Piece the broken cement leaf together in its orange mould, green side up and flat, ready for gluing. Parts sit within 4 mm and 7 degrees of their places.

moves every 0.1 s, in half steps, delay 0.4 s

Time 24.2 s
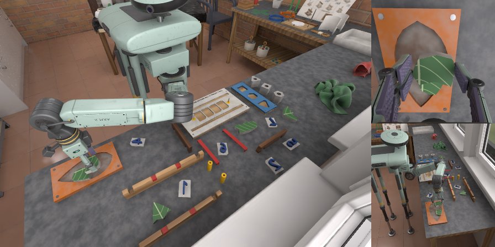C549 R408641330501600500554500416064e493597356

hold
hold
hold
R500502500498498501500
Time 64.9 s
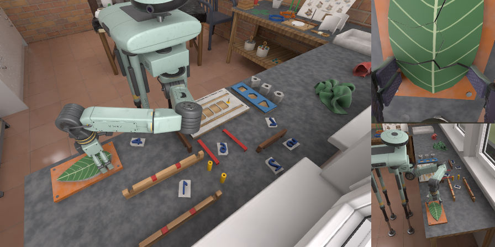C549 R412653340500600500442500581098e500608353

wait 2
R500492500
R500480500
R500458500
R501438502500500500512
R506426508
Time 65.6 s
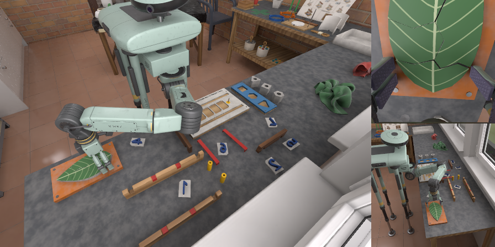C549 R412653340500600500442500581108e500608353

R512420516
R519420523
R522420531
R523426532
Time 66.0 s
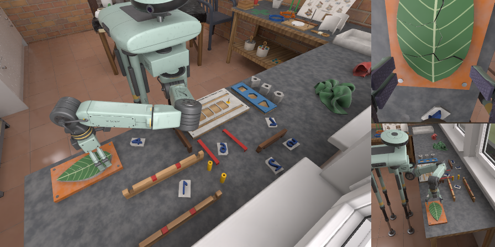C549 R412647340500600500442500581108e499604354

R522432531
R516452523
R509472513
hold
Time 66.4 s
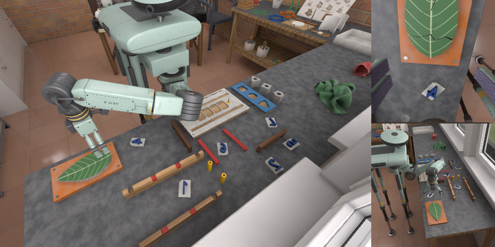C549 R416627345499600500442500581120e500596358

R500498500
hold
R500500500
hold
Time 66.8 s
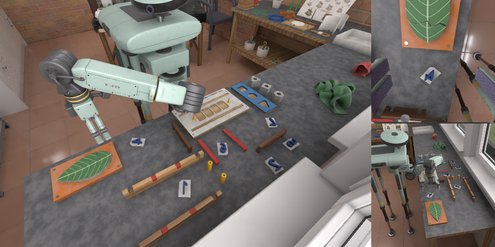C549 R419616350500600500442500581120e502591361

hold
hold
hold
hold
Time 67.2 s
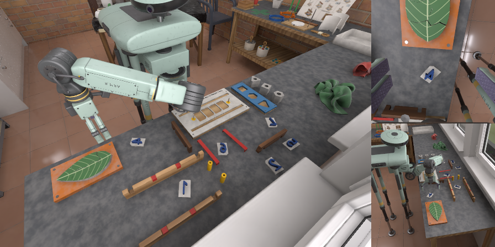C549 R419616350500600500442500581120e502591361

hold
hold
hold
hold
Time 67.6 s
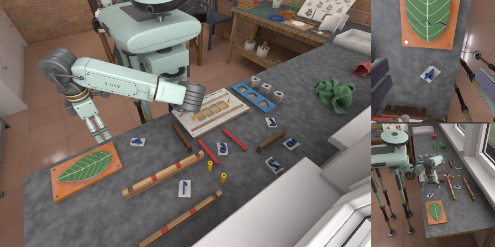C549 R419616350500600500442500581120e502591361

hold
hold
hold
hold
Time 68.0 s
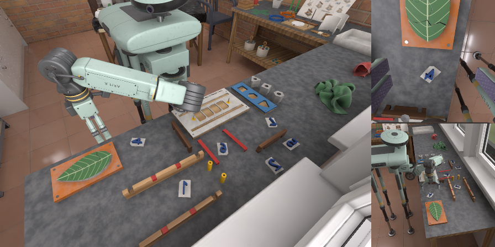C549 R419616350500600500442500581120e502591361

done
